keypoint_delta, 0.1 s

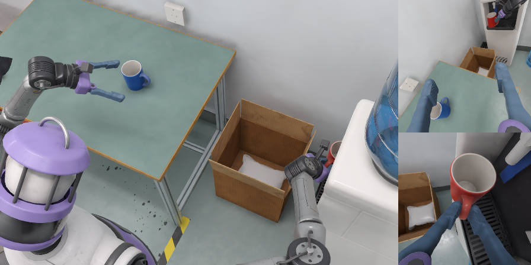R 319 1253 585, 55 73 41, 59 1 -81, 13. L -312 941 732, 81 53 24, 19 15 -97, 100. Camera 1296, -7 86 50, 100 8 0

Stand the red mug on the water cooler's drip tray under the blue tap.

R510503494509498491493498512 L500500500
